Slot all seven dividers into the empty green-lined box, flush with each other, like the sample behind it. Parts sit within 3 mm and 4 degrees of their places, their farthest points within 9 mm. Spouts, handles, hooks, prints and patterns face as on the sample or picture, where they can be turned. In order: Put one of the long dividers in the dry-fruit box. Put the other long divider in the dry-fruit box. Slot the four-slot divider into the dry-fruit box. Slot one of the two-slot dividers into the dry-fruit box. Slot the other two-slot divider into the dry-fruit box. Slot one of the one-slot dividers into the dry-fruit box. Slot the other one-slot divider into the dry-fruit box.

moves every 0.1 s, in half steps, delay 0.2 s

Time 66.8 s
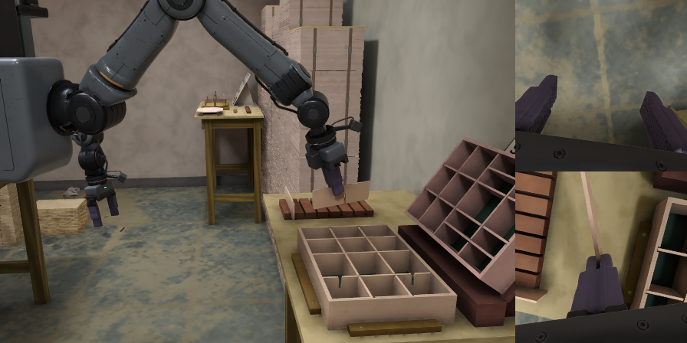C515 R550583501532594513537500407003e465471486 L371639604514599497478501403094e294543618

R526500403500580500500
R529500402498578499500
R531500402498578499500
R533500403500580500500
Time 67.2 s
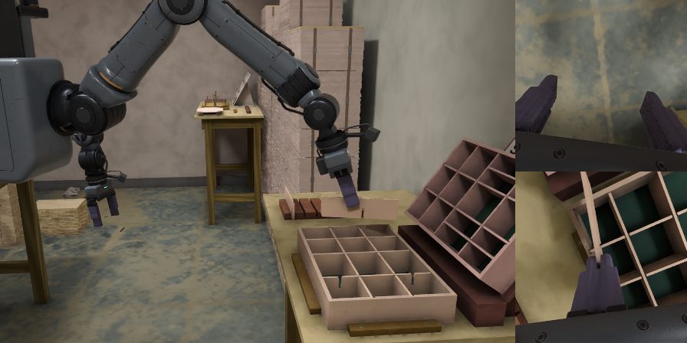C515 R555583479533594493477501403003e467474483 L371639604514599497478501403094e294543618

R536500405500580500500
R536500405500580500500
R537500407498578499500
R534506417498570499500
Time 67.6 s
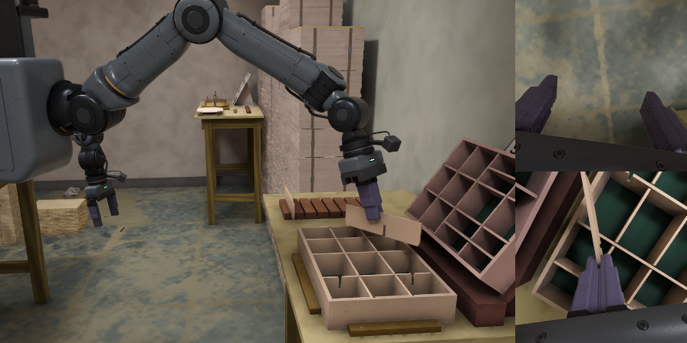C515 R562583457523594475425500434003e475484483 L371639604514599497478501403094e294543618

R529514428498560499500e551618518
R522522451498542499500e534602512
R512530475498520499500
R506522491501508498500
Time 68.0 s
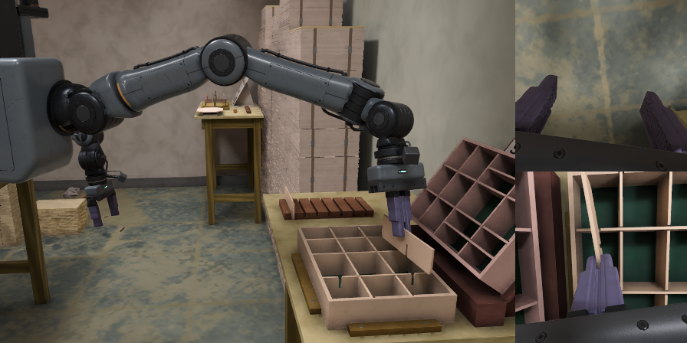C515 R569585439506594467402500482003e488508486 L371639604514599498478501403094e294543618

R503508497
R503498499
hold
hold
